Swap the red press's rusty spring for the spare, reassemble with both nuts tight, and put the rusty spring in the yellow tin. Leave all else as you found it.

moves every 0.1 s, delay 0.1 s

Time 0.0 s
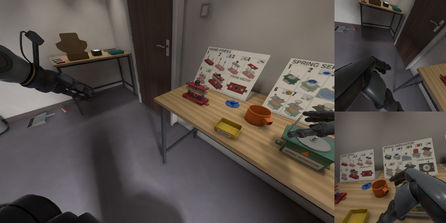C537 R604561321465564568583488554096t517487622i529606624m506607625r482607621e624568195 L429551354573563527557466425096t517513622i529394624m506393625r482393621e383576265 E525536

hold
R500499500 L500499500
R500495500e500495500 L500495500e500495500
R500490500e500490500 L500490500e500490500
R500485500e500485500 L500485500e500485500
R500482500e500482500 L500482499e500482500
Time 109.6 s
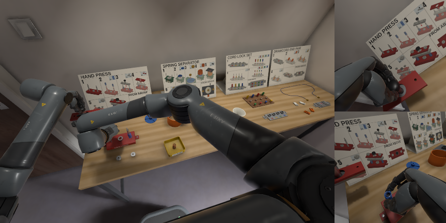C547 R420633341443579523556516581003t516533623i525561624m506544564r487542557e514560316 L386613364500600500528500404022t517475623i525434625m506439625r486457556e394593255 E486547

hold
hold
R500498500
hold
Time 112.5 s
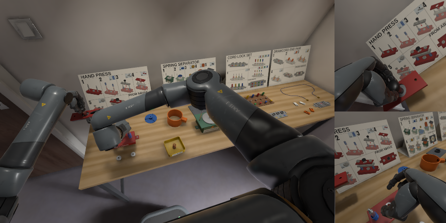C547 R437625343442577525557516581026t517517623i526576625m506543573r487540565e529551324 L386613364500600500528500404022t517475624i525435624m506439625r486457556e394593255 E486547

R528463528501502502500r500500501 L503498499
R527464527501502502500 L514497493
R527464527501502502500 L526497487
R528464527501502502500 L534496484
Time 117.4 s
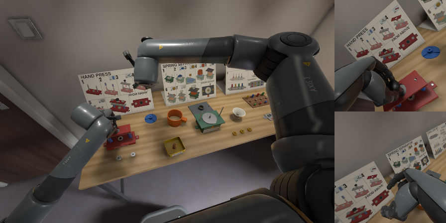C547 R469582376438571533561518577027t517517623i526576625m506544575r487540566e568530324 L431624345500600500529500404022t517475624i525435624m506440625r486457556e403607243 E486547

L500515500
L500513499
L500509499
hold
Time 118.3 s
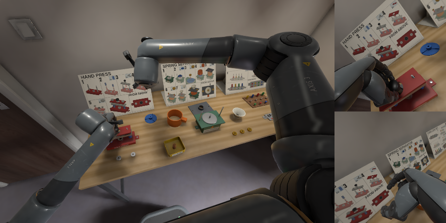C547 R469582376438571533561518577027t517517623i526576625m506544575r487540566e568530324 L431631345500600500529500404023t517476624i525434624m506439625r486457556e404609241 E486547

L500492500t500502500i500498500m500498500
L500483499t500502500i500498500m500498500
L500474499t500505500i501495500m500493500r500501502e495493509
L500471500t500509500i501489500m500485500r500501505e494492511
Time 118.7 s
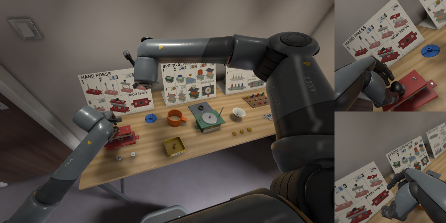C547 R469582376438571533561518577027t517517623i526576625m506544575r487540566e568530324 L431626344500600500529500404028t517479624i525432624m506437625r486457556e403608242 E486547

L500481500t500510500i501488500m500483500r500501505
Lt500505500i501492500r500501505
Lr500501505
Lr500501504
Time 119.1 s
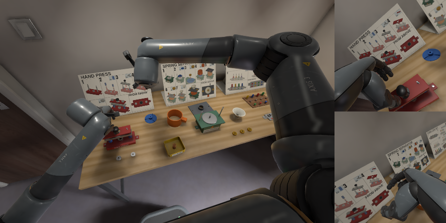C547 R469582376438571533561518577027t517517623i526576625m506544575r487540566e568530324 L431619345500600500529500404052t517488624i527420625m506419625r487459563e402606245 E486547

Lr500501503
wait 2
L500501500
hold
L500500500
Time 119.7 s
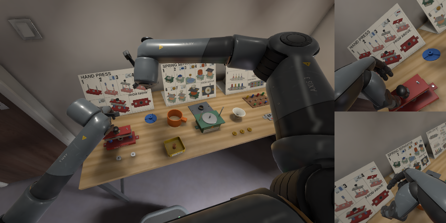C547 R469582376438571533561518577027t517517623i526576625m506544575r487540566e568530324 L431619345500600500529500404052t517488624i527419625m506419625r487460566e402606245 E486547

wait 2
Lt500501500i500499501m500501499
Lt500506501i501493502m500511495
Lt500515500i502484501m500529480
Lt500521499i502480499m500534462
Lt500518497i501484497m500523459
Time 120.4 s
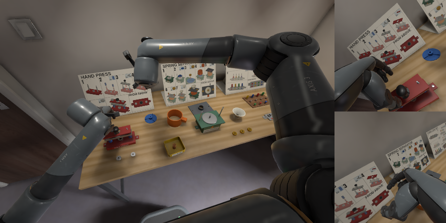C547 R469582376438571533561518577027t517517623i526576625m506544575r487540566e568530324 L431619345500600500529500404055t517492624i527414626m506427621r487460566e402606245 E486547

Lm500509476
Lt500504499
Lm500500496
hold
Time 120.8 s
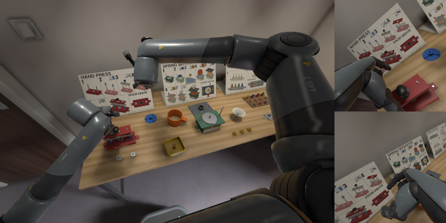C547 R469582376438571533561518577027t517517623i526576625m506544575r487540566e568530324 L431619345500600500529500404069t517512622i529395624m506457579r487460566e402606245 E486547

L501500499t500493502i499505502
L509501490500507500500t500487502i499512502m500500499
L521502478500515500500t500483501i498515501
L531502468500521500500t500488500i499511500
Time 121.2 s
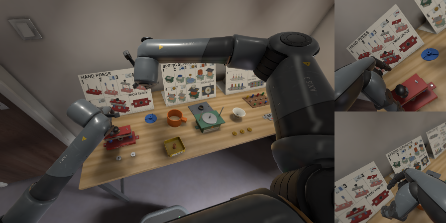C547 R469582376438571533561518577027t517517623i526576625m506544575r487540566e568530324 L433620343500600500525500403061t517506624i528400625m506456575r487460566e401606244 E486547

L537503462500525500500t500491499i499508499
L536512463500526500500t500494500i499509500
L531524469500525500500t500495500i500504500
L519538481500519499500t500498500
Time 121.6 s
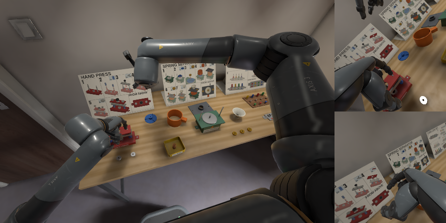C547 R469582376438571533561518577027t517517623i526576625m506544575r487540566e568530324 L447622328499600500489500401040t517492623i527415625m506456575r487460566e399607233 E486547

L507550494500512499500t500493500i499505500m500500499r500500499
L501551500500508499500t500499500i500502500m500500499r500500501
L500544501500506499500t500494500i499507499m500500499r500500499
L500527500500503500500t500502500i500499500m500500501r500500501
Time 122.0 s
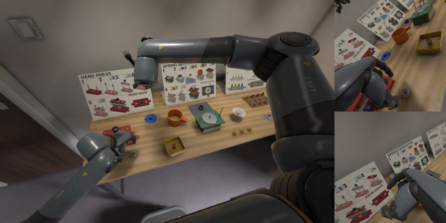C547 R469582376438571533561518577027t517517623i526576625m506544575r487540566e568530324 L453639323500600500469500405033t517487623i527419625m506456575r487460566e399608224 E486547

Lm500500501
R500499500500500501500
hold
L499501500t500498500i500502500
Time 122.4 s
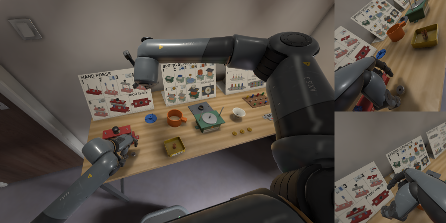C547 R469582376437571533561518577027t517517623i526576625m506544575r487540566e568530324 L453649323500600500465500406034t517488624i527419625m506456575r487460567e400608223 E486547

L499507500t500495500i500505500
L500514500t500495500
L501516500t500496500i500505500
L500515500t500496500i500506500
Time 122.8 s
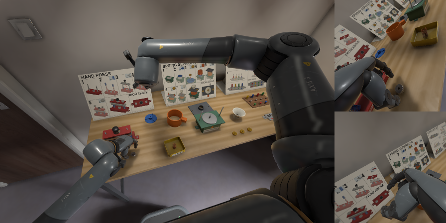C547 R469582376437570533561518577027t517517623i526576625m506544575r487540566e568530324 L452652323500600500465500406028t517485624i526423625m506456575r487460567e400609222 E486547

L500513501i500506500
L500511501t500496500i500506500
L500509500t500496500i500506500
L500508499t500496500i500506500
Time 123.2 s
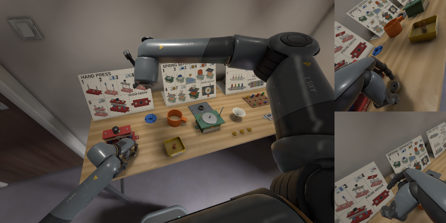C547 R469582376437570533561518577027t517517623i526576625m506544575r487540566e568530324 L452658323500600500465500406021t517481624i526430625m506456575r487460567e402610221 E486547

L500505500t500496500i500506500
L500502500t500496500i500506500
Lt500495500i500507500
Lt500494500
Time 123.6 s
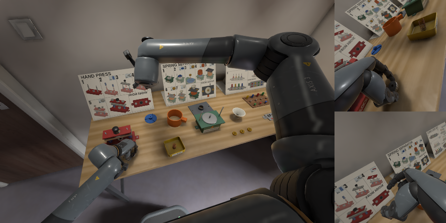C547 R469582376437570533561518577027t517517623i526576625m506544575r487540566e568530324 L452660323500600500465500406014t517477624i525437625m506456575r487460567e402610221 E486547

R500501500 Lt500495499i499506498m500500499r500500499
Lt501489497i499511495m500500497r500500497
Lt502483495i499516493
Lm500500497r500500497
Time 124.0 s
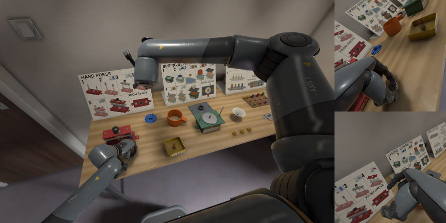C547 R469582376437570533561518577027t517517623i526576625m506544575r487540566e568531324 L452660323500600500465500406012t517476624i525439626m506456575r487460566e402610221 E486547

Lt502483496i499515494m500500497r500500497
L500496500m500500497r500500497
L500490500m500500497r500500497
L500479500
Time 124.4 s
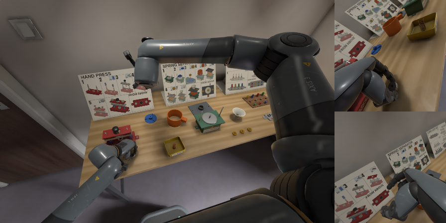C547 R469582376437570533561518577027t517517623i526576625m506544575r487540566e568531324 L452659323500600500465500406010t515475623i525440625m506456570r487460562e402610221 E486547

L500469500t504483496m500500497r500500497
L500459500500497500500
L500452500500493500500m500500497r500499498
L499451502499488500500
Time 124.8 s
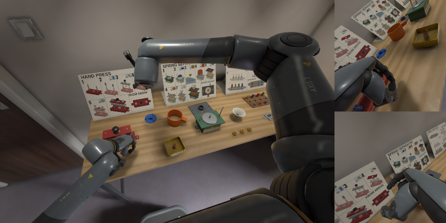C547 R469582376437570533561518577027t517517623i526576625m506544575r487540566e568531324 L452646323500600501467500406010t515475623i525440625m506456567r487460558e400608223 E486547

L498452507499484500500
L494465518499478500500t505483496i499516494m500499498r500499499
L491481530499473500500
L488492538500471500500
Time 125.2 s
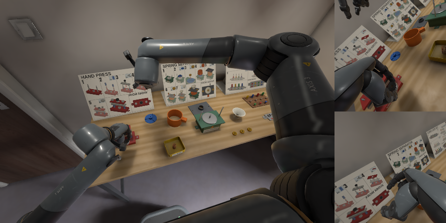C547 R469582376437570533561518577027t517517623i526576625m506544575r487540566e568531324 L451627327500600500491500400010t515475623i525440625m506456564r487458557e402610232 E486547

L488496541500470500500e520502540
L489501536500474500500
L492506529500480501500
L495510517500488501500
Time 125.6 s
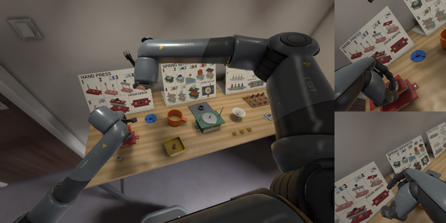C547 R469583376437570533561518577027t517517623i526576625m506544575r487540566e568531324 L446625343501600500533499406011t516475623i525440625m506455563r487458557e411611247 E486547

L498511506
L500508501
hold
L500501500
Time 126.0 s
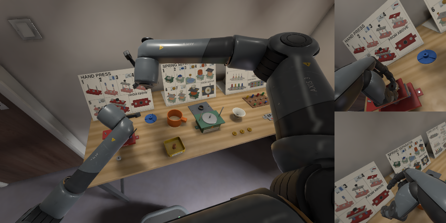C547 R469583376437570533561518577027t517517623i526576625m506544575r487540566e568531324 L444629348500600499543499410011t516475623i525440625m506455563r487458557e414612251 E486547

hold
hold
L500501501
L499502502
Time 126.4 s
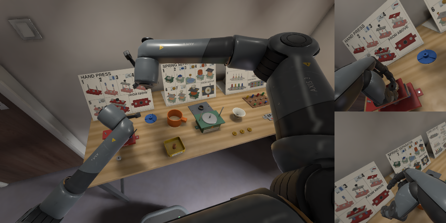C547 R469583376437570533561518577027t517517623i526576625m506544575r487540566e568531324 L444629348500600500543500410011t516475623i525440625m506455563r487458557e414612250 E486547

L500503502
L500505501
L500505500
L500504500
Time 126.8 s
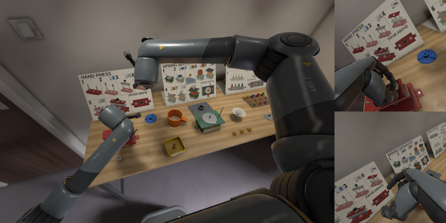C547 R469583376437570533561518577027t517517623i526576625m506544575r487540566e568531324 L444631349500600500543500410011t516475623i525440625m506455563r487458557e414612251 E486547

L500503500
hold
hold
hold
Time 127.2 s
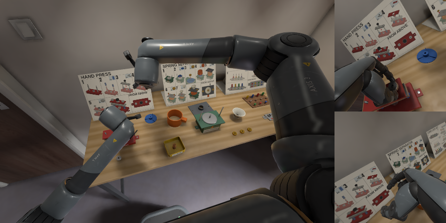C547 R469583376437570533561518577027t517517623i526576625m506544575r487540566e568531324 L444632349500600500543500410011t517475623i525440625m506455563r487458557e414612250 E486547

hold
hold
L500502499
L500505499
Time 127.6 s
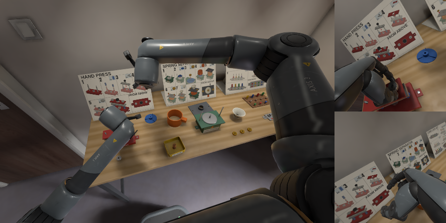C547 R469583376437570533561518577027t517517623i526576625m506544575r487540566e568531324 L444632349500600500543500410011t517475623i525440625m506455563r487458557e414612250 E486547

hold
L501501500500502500500
L501501500500508500500
L501501500500517500500
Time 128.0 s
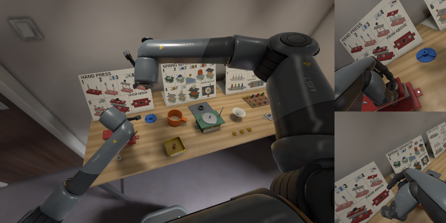C547 R469583376437570533561518577027t517517623i526576625m506544575r487540566e568531324 L444633349500600500540500408011t516474623i525439625m506455563r487458557e414612250 E486547

L501501500500528500500
L502501500500537500500
L502501499500541500500e470481495
L502501499501539500500
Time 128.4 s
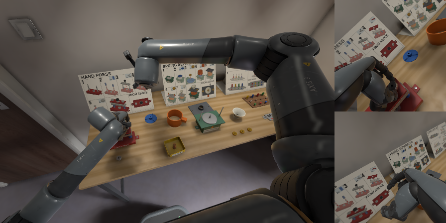C547 R469583376437570533561518577027t517517623i526576625m506544575r487540566e568531324 L444633349499600500496500400010t516474623i525439625m506455563r487458557e406608247 E486547

L501500499501524499500
L501500499500509499500
hold
hold
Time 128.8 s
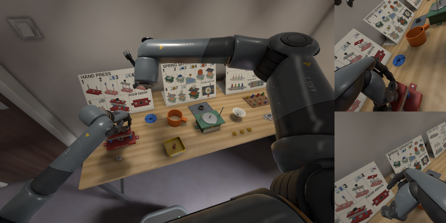C547 R469582376437570533561518577027t517517623i526576625m506544575r487540566e568530324 L445633349500600501467500406010t516474623i525439625m506455563r487458557e399603246 E486547

L500500500500500500500
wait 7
Lt504485496i499516494r500499500
Lt502493499i499508498
L501501498499499500500t500501500i500499500r500501500
L500500497499496500500r500501500
L499498496500490500500t500502500i500499500
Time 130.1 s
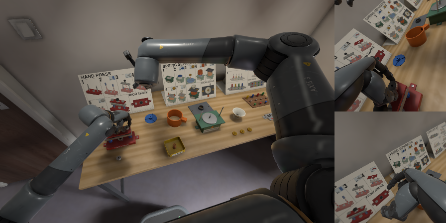C547 R469582376437570533561518577027t517517623i526576625m506544575r487540566e568530324 L444633349500600500467500406012t516475624i525438626m506455563r486457557e398603247 E486547

L499497497500472500500t500502500i500499500
L499498497499454500500t500504500i500499499
L499499499499445500500t500504500i500494499m500501505r500501504
L500501499500447500500t501502500i501494498m500502507r500501505
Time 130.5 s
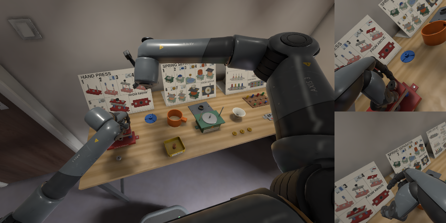C547 R469582376437570533561518577027t517517623i526576625m506544575r487540566e568530324 L444633348501600499497499400016t516477623i525434626m506455563r487458557e405608246 E486547

L501501500500467501500t501499500m500502507r500500506
L501500500500489501500i500499500m500500506r500501506
L499500500500498501500t500499500i500501501m500499505
hold
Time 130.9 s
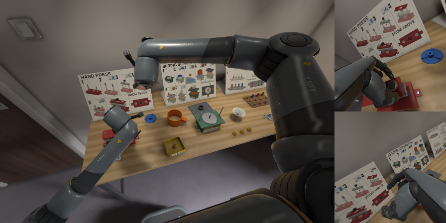C547 R468582376437570533561518577027t517517623i526576625m506544575r487540566e568530324 L444633348501600500555500416019t517478623i526428624m506457571r487459564e416613251 E486547

L499500499r500500501
L495500497i500501500
L491500494
L494500490
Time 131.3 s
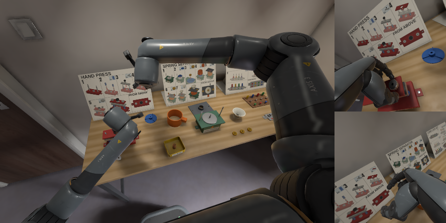C547 R469582376437570533561518577027t517517623i526576625m506544575r487540566e568530324 L443633347500600500555500417019t517478623i526429625m506456575r487460566e416613250 E486547

L500500489500501500500
L506501493
L510500498
L514500501
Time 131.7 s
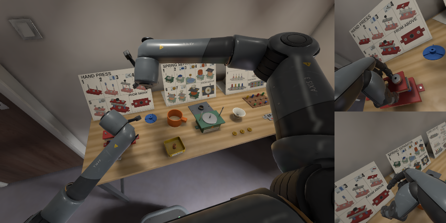C547 R469582376437570533561518577027t517517623i526576625m506544575r487540566e568531324 L443633344500600500555500416020t517478623i526426625m506456575r487460566e415614247 E486547

L518500503i500506499
L520500502i499510498
R503499499 L517500503500502500500i499513498e504498508
L503500518i499514498e500494516
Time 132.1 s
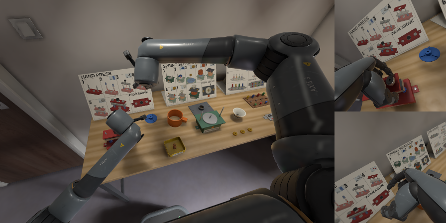C547 R469583376437571533561518577027t517517623i526576625m506544575r487540566e568530324 L449633344500600500555500416023t517478623i526421626m506456575r487460566e419614249 E486547

R499499499 L489500531i499509499e499490521
L485500521i500499500e498493511
L487500504500501499500i500495501
R501500499 L486500494500501500500
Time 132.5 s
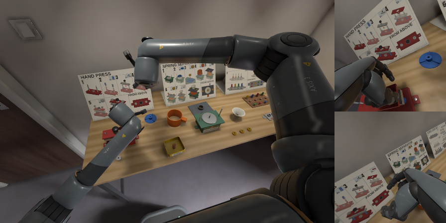C547 R469582376437570533561518577027t517517623i526576625m506544575r487540566e568530324 L446633353500600500554500416017t517479624i525434624m506456575r487460566e418611256 E486547

L482500493t497497500
R498499499 L480500494t494495499
L482501494t494490499
L494501482t496488498
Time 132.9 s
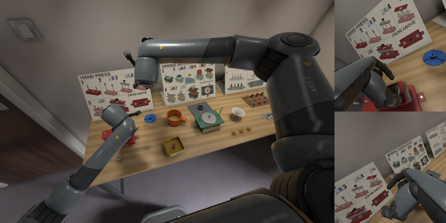C547 R468582376437570533561518577027t517517623i526576625m506544575r487540566e567531325 L440633351500600500553500415027t518486624i526430625m506456575r487460566e414612253 E486547

L509501469500501500500t499492499
R503499499 L516499478t501500500
L515498496t502502501
R501500500 L516500506500501500500t502503501
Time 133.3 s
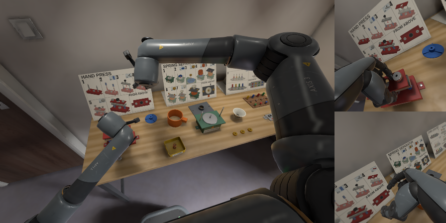C547 R469582376437570533561518577027t517517623i526576625m506544575r487540566e568530324 L442633342500600500552500415016t515475623i526428625m506456575r487460566e414614245 E486547

R501502502 L521500508
L523500506i499509499
L519500505i499513499e504499510
L504499517500502500500i499513499
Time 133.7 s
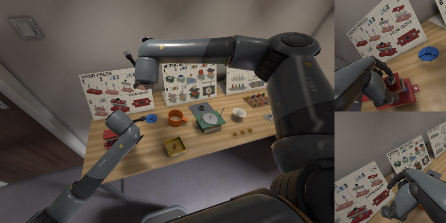C547 R469583376437571533561518577027t517517623i526576625m506544575r487540566e569530323 L449633344500600500552500415023t517478624i526421626m506456575r487460566e418614248 E486547

L489499531i499505499
R496500500 L484501522i500499500
L486501505i500496501
R499500500 L486500495
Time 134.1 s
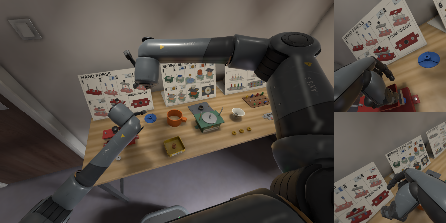C547 R469582376437570533561518577027t517517623i526576625m506544575r487540566e569530324 L447633353500600500551500414018t517479624i525433624m506456575r487460566e418611255 E486547

L482500492t497497499i500498500
L479500494t495495499
L480501497t494491499
R497501501 L489501495500501500500t496488498
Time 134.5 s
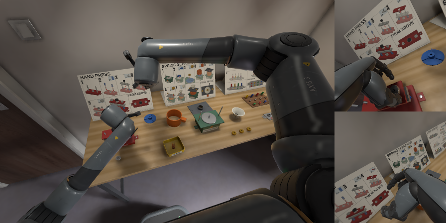C547 R468582376437570533561518577027t517517623i526576625m506544575r487540566e567531325 L440633351500600500551500414027t519487624i526429625m506456575r487460566e414612252 E486547

L501501490t498490498
R503500500 L508500486t501499500
L508498484t502502501
R502499499 L506499484t502503501e497501490
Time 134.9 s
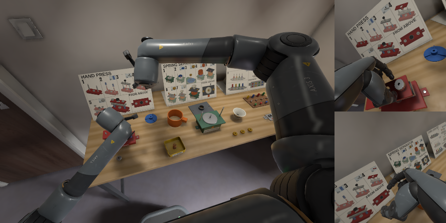C547 R469582376437570533561518577027t517517623i526576625m506544575r487540566e568530324 L440633347500600500550500413016t515475623i526429625m506456575r487460566e413613247 E486547

L505500487e497501492
L506501495
L510501502i500502500
R500500500 L515500505500501500500
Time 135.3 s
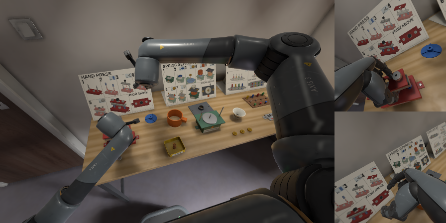C547 R469582376437571533561518577027t517517623i526576625m506544575r487540566e569531324 L442633342500600500550500414020t517477624i526427625m506456575r487460566e413614245 E486547

R501500500 L521500506i499505499
R503499500 L523500504499502499500i499510499
L518500504i499514498
L504500518500502500500i499515498
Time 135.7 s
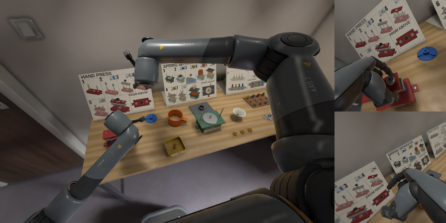C547 R469583376437571533561518577027t517517623i526576625m506544575r487540566e569530324 L449633344500600500550500413023t517478624i526421626m506456575r487460566e417614248 E486547

R498499498 L490500531i499507499
L485500522i500498501
L487500505i500495501
R500500500 L485500496
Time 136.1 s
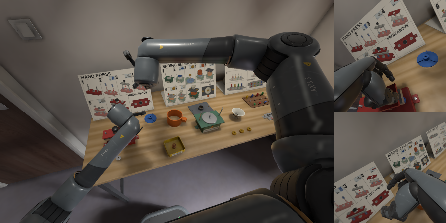C547 R469582376437570533561518577027t517517623i526576625m506544575r487540566e568530324 L447633353500600500548500412017t517479624i525434624m506456575r487460566e418612255 E486547

L481500494
L479500495500500501500t494495499i500499500e487497491
L481501497t493491499
L489501495t495487498
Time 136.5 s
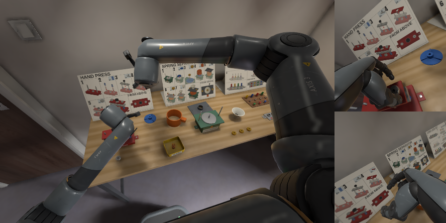C547 R468582376437570533561518577027t517517623i526576625m506544575r487540566e567531325 L440633351500600500548500412027t519487624i526430625m506456575r487460566e413612252 E486547

L500500489t499490499
R503500500 L506499485500501500500t501499500
L507499484t502502501
R501499499 L506500484t502503501
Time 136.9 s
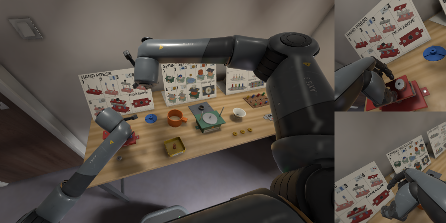C547 R469583376437570533561518577027t517517623i526576625m506544575r487540566e568531324 L440633347500600500548500412015t515475623i526429625m506456575r487460566e412612247 E486547

L505500487
L507501495
R500500500 L510500502
L516500505
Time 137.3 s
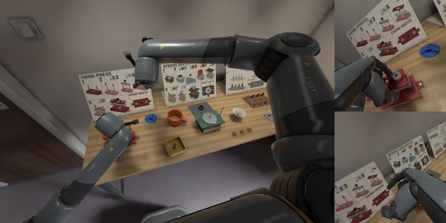C547 R469582376437570533561518577027t517517623i526576625m506544575r487540566e569531324 L442634342500600500548500412019t517478624i526427625m506456575r487460566e413614244 E486547

R502500500 L522500506i499504500
L523500504500502499500i499509499
L519500501i499514498
L510500498i499514498
